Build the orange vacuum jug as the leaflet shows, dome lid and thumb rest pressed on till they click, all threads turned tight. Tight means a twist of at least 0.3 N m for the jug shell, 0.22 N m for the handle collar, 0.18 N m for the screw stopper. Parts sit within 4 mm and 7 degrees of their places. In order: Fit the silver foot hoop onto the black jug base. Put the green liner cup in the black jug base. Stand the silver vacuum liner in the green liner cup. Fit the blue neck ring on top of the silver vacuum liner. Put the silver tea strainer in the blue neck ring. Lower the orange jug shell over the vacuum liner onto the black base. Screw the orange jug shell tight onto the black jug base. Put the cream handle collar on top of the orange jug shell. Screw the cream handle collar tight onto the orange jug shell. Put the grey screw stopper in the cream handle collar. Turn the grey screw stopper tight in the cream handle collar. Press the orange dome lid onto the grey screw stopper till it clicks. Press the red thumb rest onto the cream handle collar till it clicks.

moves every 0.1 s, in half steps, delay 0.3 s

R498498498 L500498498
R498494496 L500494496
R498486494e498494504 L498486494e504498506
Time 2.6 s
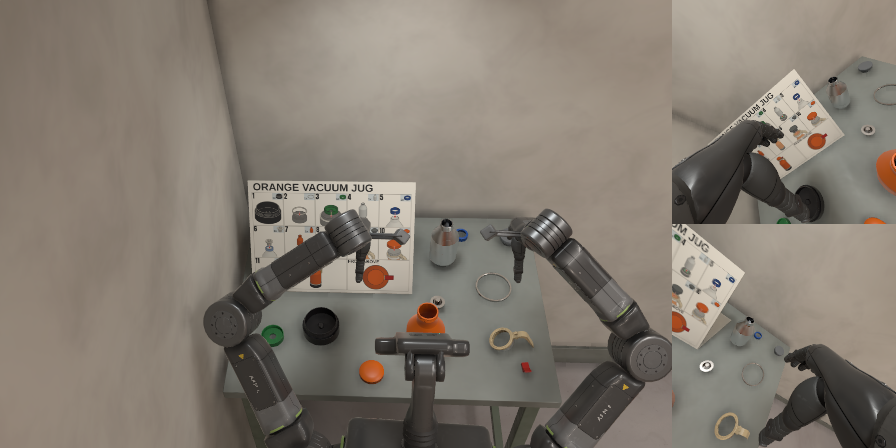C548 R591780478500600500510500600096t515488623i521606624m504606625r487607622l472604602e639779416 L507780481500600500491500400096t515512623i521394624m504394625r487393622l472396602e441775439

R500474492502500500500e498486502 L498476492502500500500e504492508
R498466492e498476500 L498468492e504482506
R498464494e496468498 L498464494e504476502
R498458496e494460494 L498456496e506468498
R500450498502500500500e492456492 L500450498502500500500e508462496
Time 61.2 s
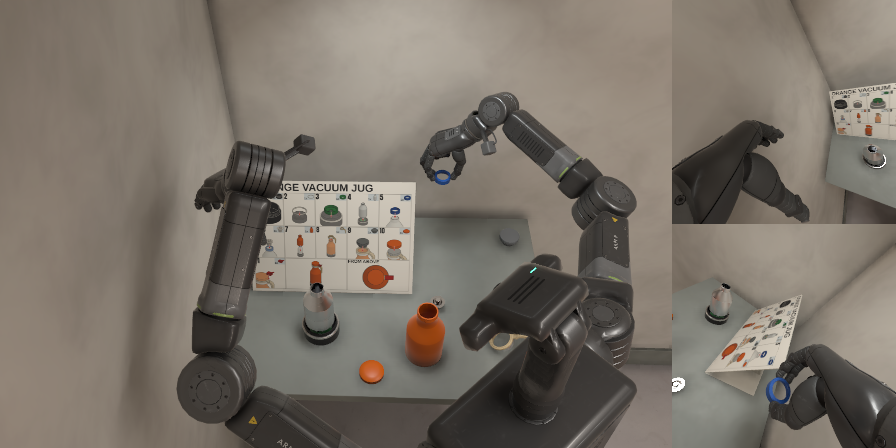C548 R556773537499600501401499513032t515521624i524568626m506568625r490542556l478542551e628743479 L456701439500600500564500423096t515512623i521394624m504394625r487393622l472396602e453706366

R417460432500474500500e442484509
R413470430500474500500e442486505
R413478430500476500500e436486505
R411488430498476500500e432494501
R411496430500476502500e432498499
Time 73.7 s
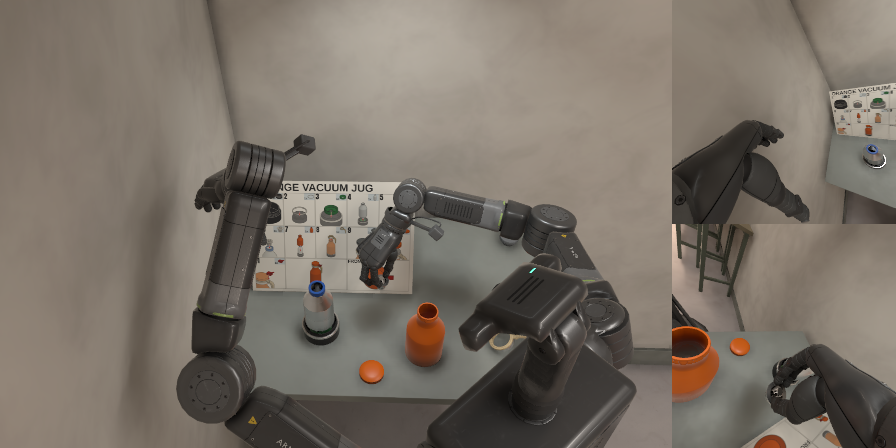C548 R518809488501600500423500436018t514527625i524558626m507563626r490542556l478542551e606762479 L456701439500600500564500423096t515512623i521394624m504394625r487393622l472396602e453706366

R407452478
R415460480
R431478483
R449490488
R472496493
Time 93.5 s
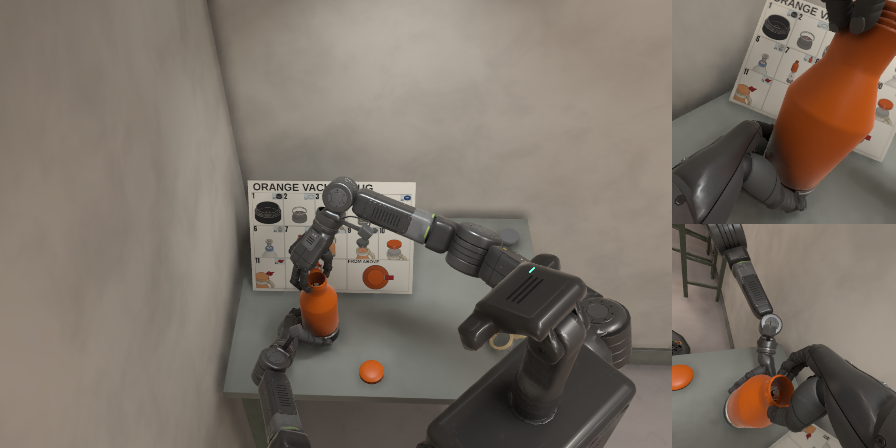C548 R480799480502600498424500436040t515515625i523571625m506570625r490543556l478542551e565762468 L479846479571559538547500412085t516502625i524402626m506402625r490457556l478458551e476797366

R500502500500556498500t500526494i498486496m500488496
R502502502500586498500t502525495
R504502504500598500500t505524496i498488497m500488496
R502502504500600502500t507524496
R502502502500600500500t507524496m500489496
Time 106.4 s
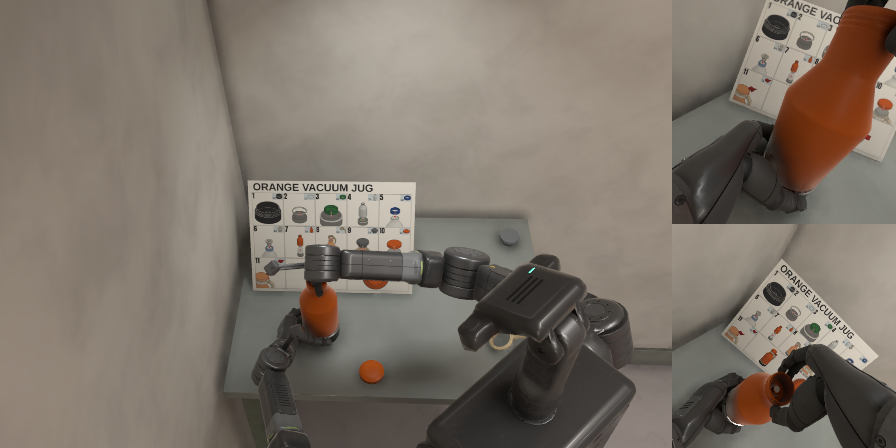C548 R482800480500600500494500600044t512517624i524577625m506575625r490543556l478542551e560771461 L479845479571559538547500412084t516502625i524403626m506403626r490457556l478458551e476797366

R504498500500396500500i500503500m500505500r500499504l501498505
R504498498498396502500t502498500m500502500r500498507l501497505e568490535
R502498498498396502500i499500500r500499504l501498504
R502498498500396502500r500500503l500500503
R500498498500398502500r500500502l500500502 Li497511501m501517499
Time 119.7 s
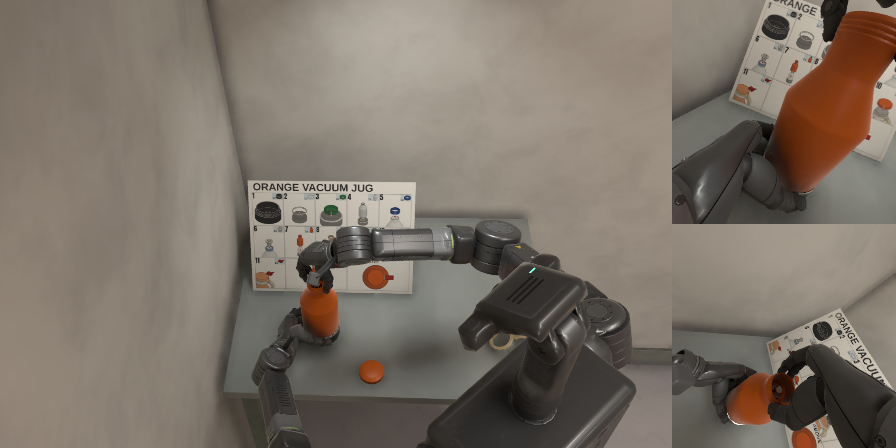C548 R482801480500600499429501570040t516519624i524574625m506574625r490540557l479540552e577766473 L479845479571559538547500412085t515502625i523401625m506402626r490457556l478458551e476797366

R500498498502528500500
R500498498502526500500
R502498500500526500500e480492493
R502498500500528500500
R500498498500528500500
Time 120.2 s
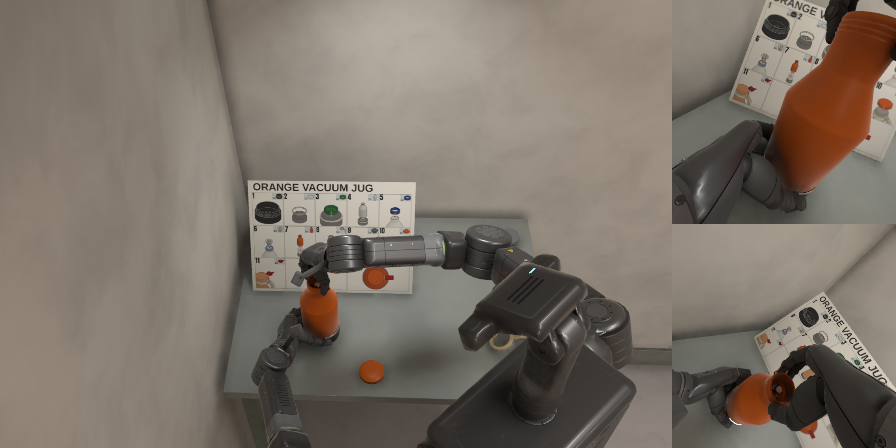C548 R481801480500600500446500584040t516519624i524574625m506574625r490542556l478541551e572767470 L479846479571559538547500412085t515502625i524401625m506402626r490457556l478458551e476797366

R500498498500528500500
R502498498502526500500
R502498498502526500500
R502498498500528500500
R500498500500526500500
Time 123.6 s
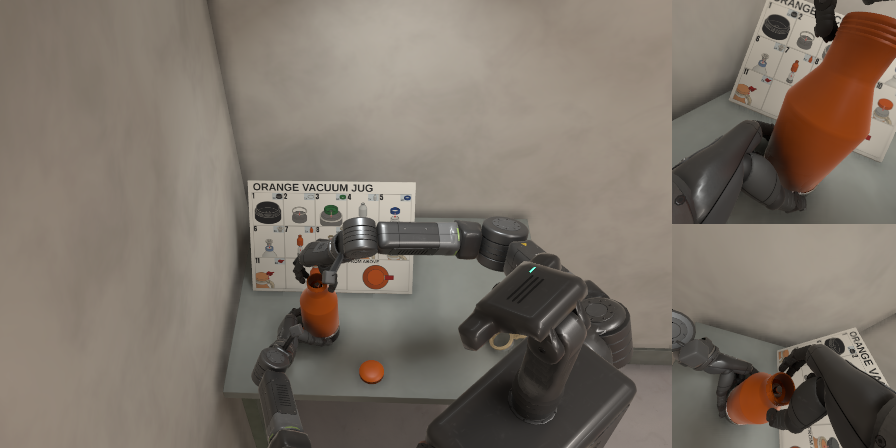C548 R482801480500600500412500548055t515512624i524582625m506582625r490540566l479539559e581765474 L479846479571559538547500412085t515502625i524402625m506402626r490457556l478458551e476796366

R502498498500502500500t500504500i500495500m500495500
R502498498500502500500t500499500i499500500m500499500
R502498498500502500500t501511498i499495499m500495498r500500499
R502498498500502500500t502523495i499490498m500490497r500500497l501500498
R502498498500508500500t503532491i499485497m499485495
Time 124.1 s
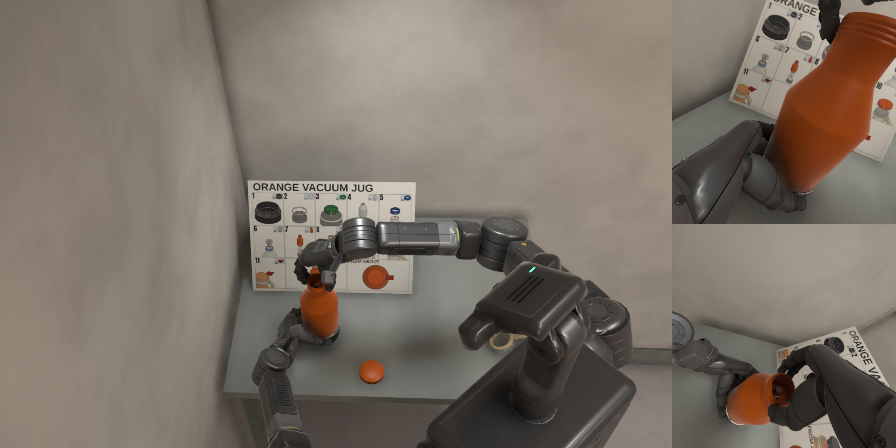C548 R482801480500600500413500549044t515517625i524575625m506575626r490540566l479539559e581765474 L479845479571559538547500412084t515502625i525402626m506402626r490457556l478458551e476796366

R500498498500518500500t503530492i498485497r500500497l501501497
R500498498500524500500t503530492i498483497m499483495r500500497
R500498498500526500500l500500498
R502498500500528500500t507531491r500500497l500500498
R502498500500528500500t509531491l500500498
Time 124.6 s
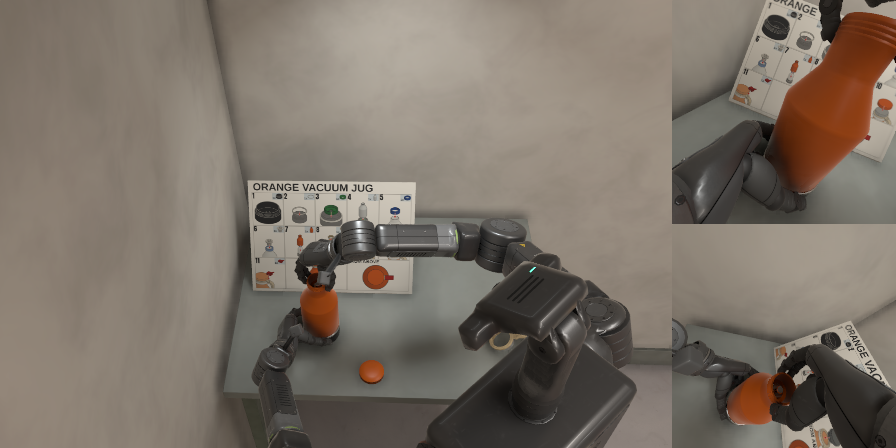C548 R481801480500600500418500557040t513519624i524575625m506575625r490540562l479540556e580765474 L479845479571559538547500412084t516502625i525402626m506402626r490457556l478458551e476796366

R502498498500524500500e486496497
R502498498500516500500t512532491r500501497l500501498
R502498500502512498500
R502498500502510498500t514532491l500501498 Lt503469500i497512502
R502498498500512500500
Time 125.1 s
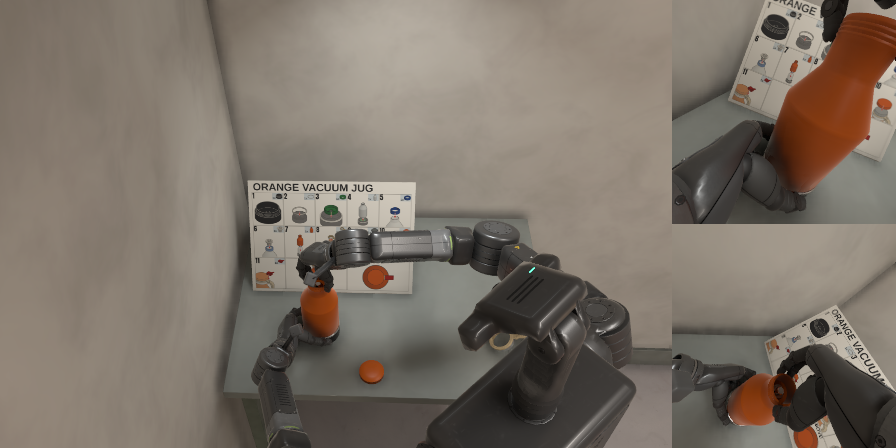C548 R481801480499600499431500572040t509519624i525573625m506575625r490540559l479540554e577766472 L479845479572559538547500412084t515502625i525402626m506402626r490457556l478458551e476796367

R502498498500512500500t515532490r499501499l500501499
R502498498500500500500 L502498498500500500500
hold
Rt514532491i496485496r500502499
hold
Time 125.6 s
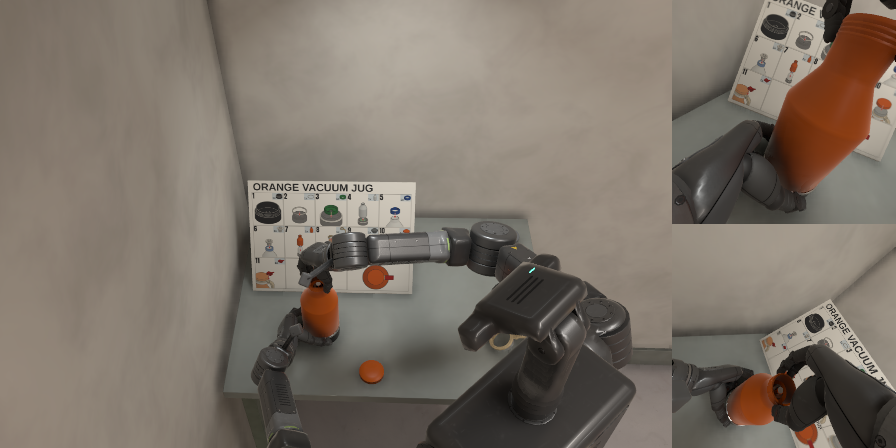C548 R481801480500600500437500578040t510519624i525573625m506575625r490541556l478541551e575766472 L479845479572559537546500411085t515502625i524401626m506402626r490457556l478458551e476796367

hold
R500498500500508500500
R500496500500514500500
R500496498502518500500 Lt505469500i498514502
R502498498502518500500
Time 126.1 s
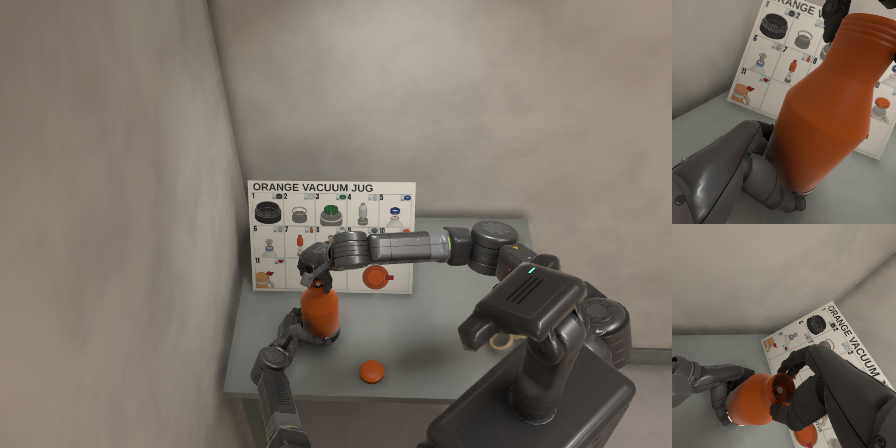C548 R482801480500600500435500576040t513519624i524574625m506574625r490543556l478542551e576766472 L480845478572559537545500411085t515502625i524401626m506402626r490457556l478458551e476796367

R502498498500518500500t514533490
R502496500500516500500
R500496500500514500500
R502498498500496500500 L502498498500500500500
hold
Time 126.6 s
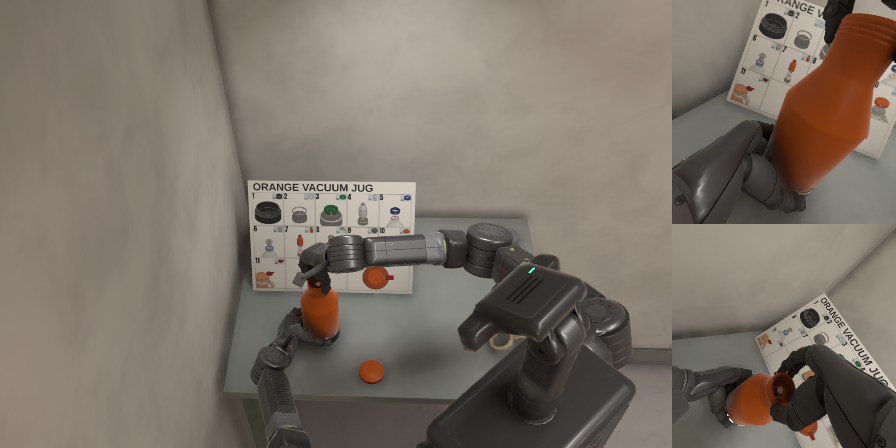C548 R482801480500600500445500584040t512519624i524573625m506574625r490543556l478542551e573766471 L480845478572559536545500411085t514502625i524401626m506402626r490457556l478458551e476796367

hold
hold
hold
R500498498500508500500
R500498498500514500500
R500498498502518500500
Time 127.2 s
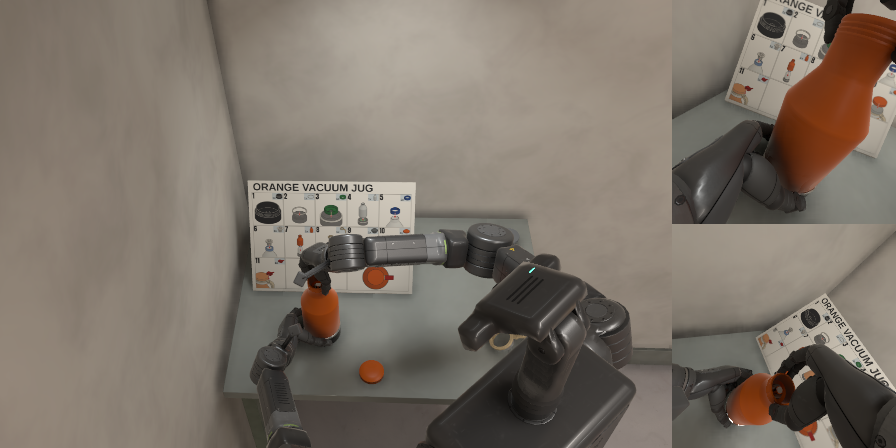C548 R482801480500600500444501583040t514518624i524574625m506574625r490543556l478542551e573766471 L480845478573559535544500410085t515502625i523401626m506402626r490457556l478458551e476796368

R502498500502518502500
R502498500500518500500
R502498500500518500500t515533489 Lt507469500
R500498500502514500500
R500498498502512500500
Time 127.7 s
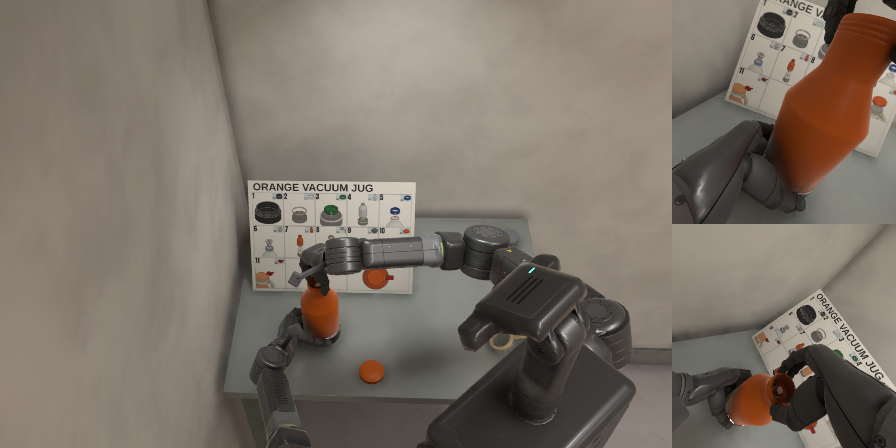C548 R482801480500600500451500587040t513519624i524573625m506574625r490543556l478542551e571766470 L480845478573559535544500410085t514502625i523401626m506402626r490457556l478458551e476796368

R502498498500510500500
R502498500500508500500
R502498500500508500500
R502498498500510500500t516533490i497484496
hold
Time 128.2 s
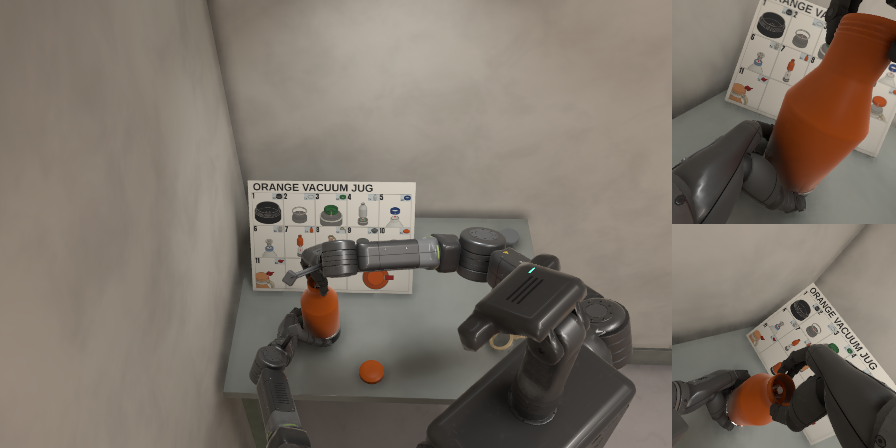C548 R481801480500600500459500591040t513519624i524573625m506574625r490543556l478542551e569766469 L480845478573559535543500410085t515502625i524401626m506402626r490457556l478458551e476796368

R500498498502508500500
R502498498500500500500 L502498498500500500500
hold
hold
hold
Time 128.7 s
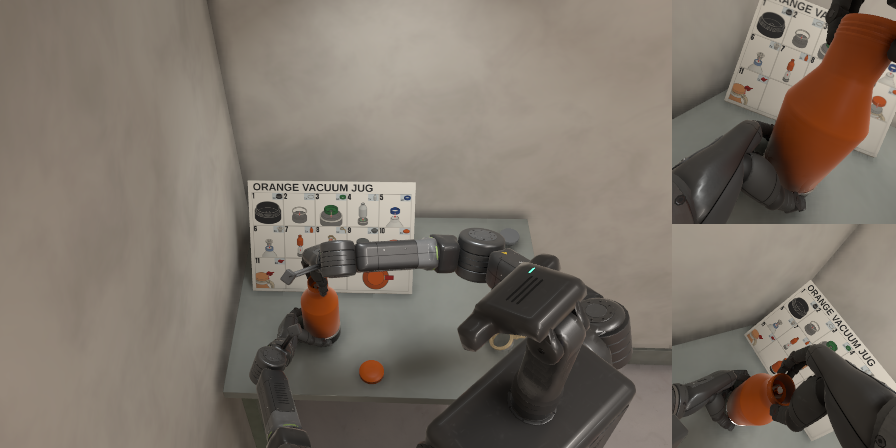C548 R481801480500600500462500593040t513519624i524573625m506574625r490543556l478542551e568767468 L480845478573559535543500410085t514502625i524401626m506402626r490457556l478458551e476796368

hold
Rt511522495i498490498m499490497
R502498500500506500500t503505500i499498500m500497500
R502496500500508500500t500499500i500501500m500501500
Rt501499500i500502500m500502500
R500496496502506500500t501499500i500502500m500502500
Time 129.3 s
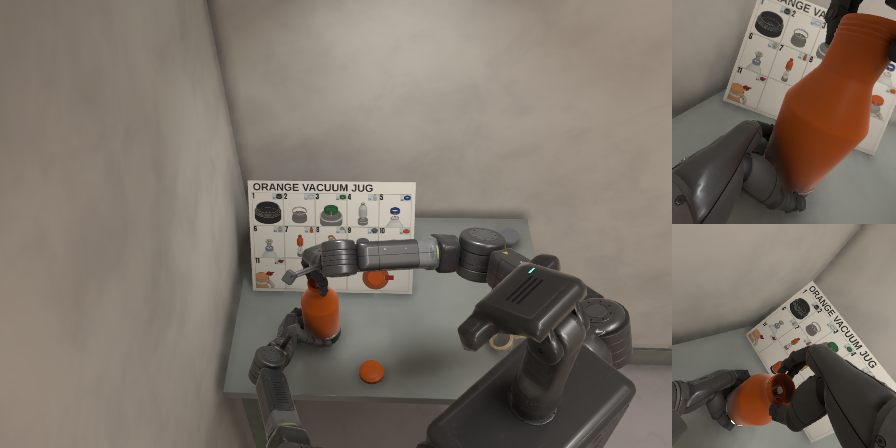C548 R482801480500600499460501592040t514518624i524573625m506574625r490543556l478542551e569767469 L480845478574558534542499409085t515502625i523401626m506402626r490457556l478458551e476796368

R500492496t501498500i500502500m500502500
R502468498500498500500t501493500i500507500m500506500r500499502l500499501
R510446498498492502500t501490500i500511500m500512499r500496504l500500503
R546450494496480504500t501487500i500515500m500517499r500499505l501498505 Lt502469500i500514502
R585470490494466504500t501485500i500515500m500517499r500499503l500499503
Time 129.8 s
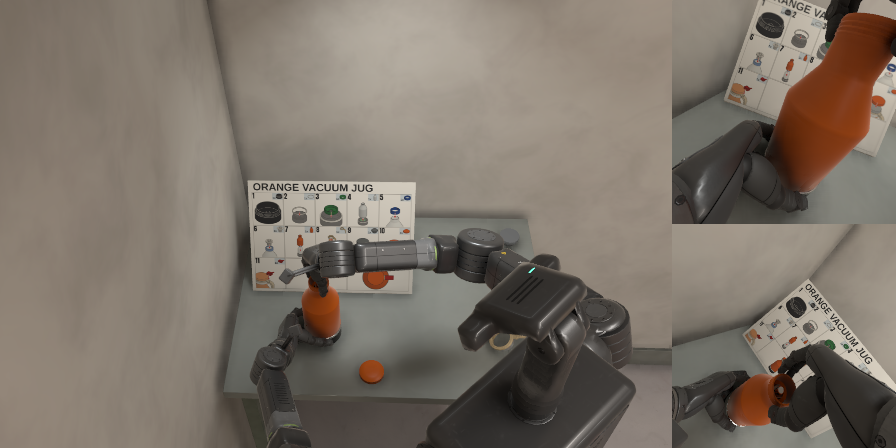C548 R482800480500600500464500593046t514516624i524576625m506578626r490543556l478542551e568766468 L480845478573559535543500410085t517502625i523401626m506403626r490457556l478458551e476796368

R607488489492458504500t500488500i500512500m500511500r500500506l501498504e626510540 Lt499469500
R611496489490452506500m500504500e639508530
R613502489488446505500r500499505l501499503e647504519
R609506487488444503500r500500502e646500507
R607510487486442501500l500500502e638488498
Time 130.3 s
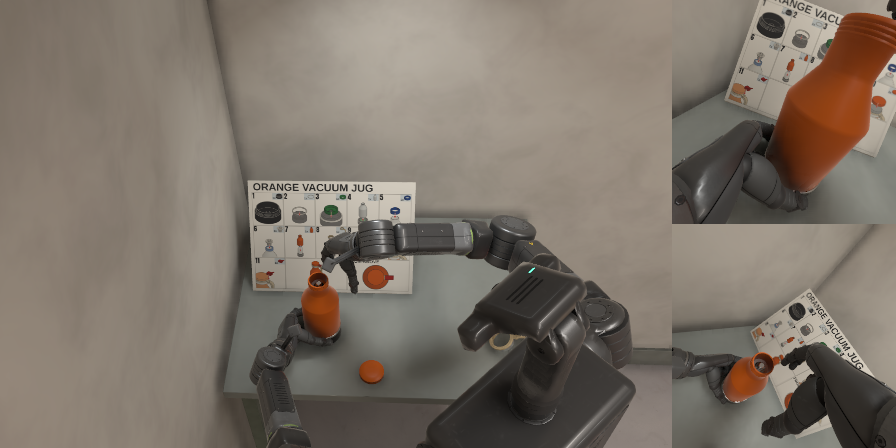C548 R499791478498600495441503581087t515496625i524597626m506599625r490540563l478539557e585765475 L480845478573559535543500410085t517502625i524402626m506403626r490457556l478458551e476796368

R603512487484440501500e627484488 L500496498
R599514489484440501500
R595516488486440499500
R593518488486440497500
R589520488484440495500
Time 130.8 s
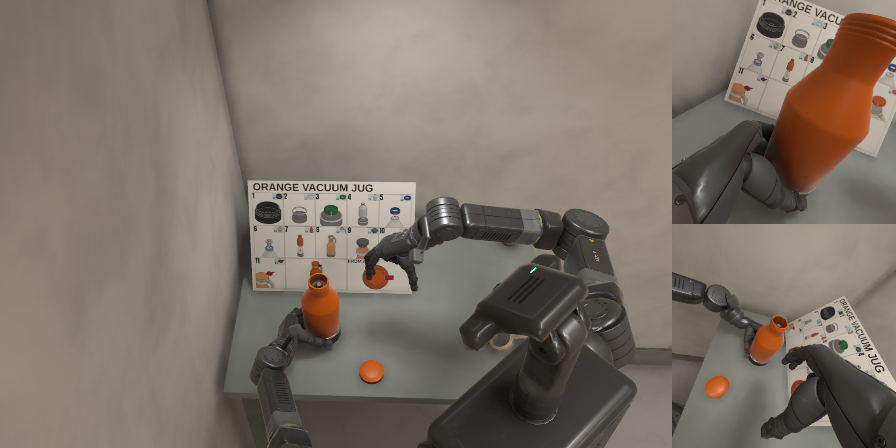C548 R524793475500599484411508545089t515495624i524599626m506599625r490540566l479539559e621764477 L480845478573559535543500410085t516502625i524402626m506403626r490457556l478458551e476796368

R591526488486440493500
R589530488486440491500
R589536486488440491500
R587540486488440489500
R587548486491440488500
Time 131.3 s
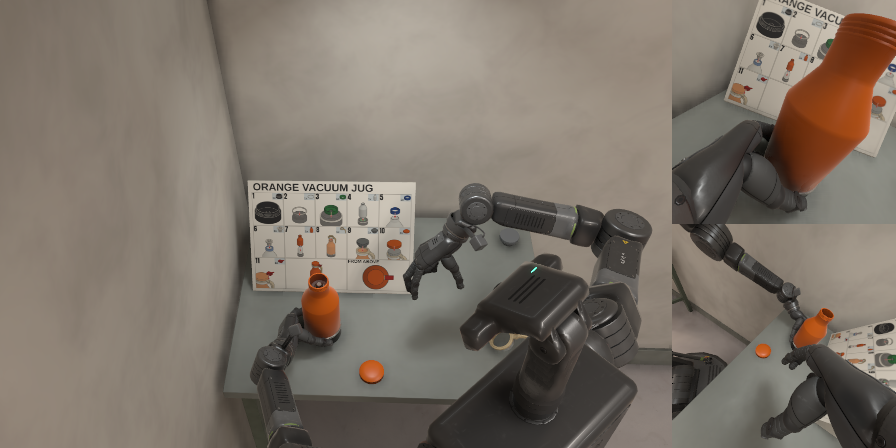C548 R549799472514596475401513491089t515495624i524599626m506599625r490540566l479539560e640760471 L480845478573559535543500410085t516502625i524402626m505403626r490457556l478458551e476796368

R583558486493442488500 Lt501468499i499512501
R577568486495444488500
R567576487497448488500
R551580488496454490500
R535582490498460490500
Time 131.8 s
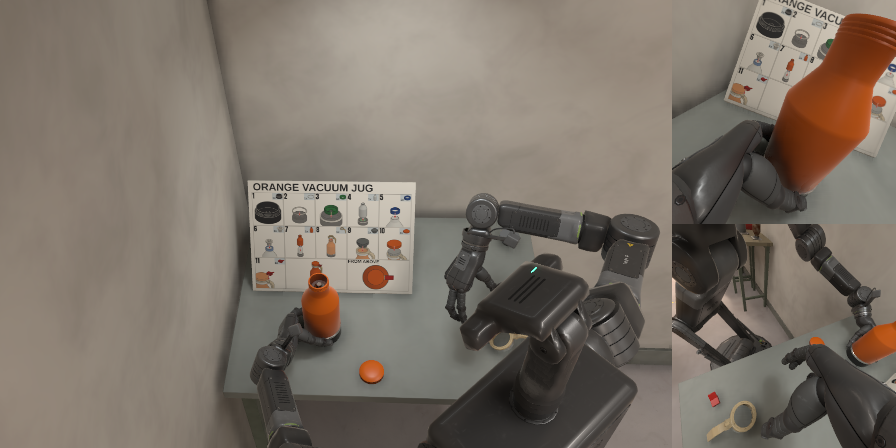C548 R575813469537591481425518437089t515495624i524599626m506599625r490540566l479539560e644761469 L480845478573559535543500410084t515502625i524403626m505403626r490457556l478458551e476796368

R518570493500470492500
R508550494500480496500
R502526496500490498500
R500508496
hold
